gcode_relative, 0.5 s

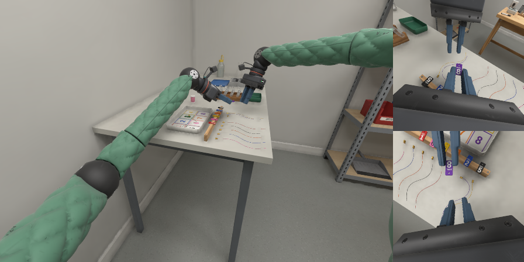R 822 -556 78, -3 39 -92, 100 7 0, 18. L 818 -462 91, -15 -84 -51, -98 19 -2, 14. Camera 147 -40 344, 82 -32 -47, -37 -93 0

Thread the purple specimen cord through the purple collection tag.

T1 G91 G1 X9.7 Y29.1 Z-10.8 A-7.2 B-0.7 C18.1 S17.7
T2 G91 G1 X-12.4 Y54.5 Z-2.8 A-3.4 B-0.5 C2.1 S10.5
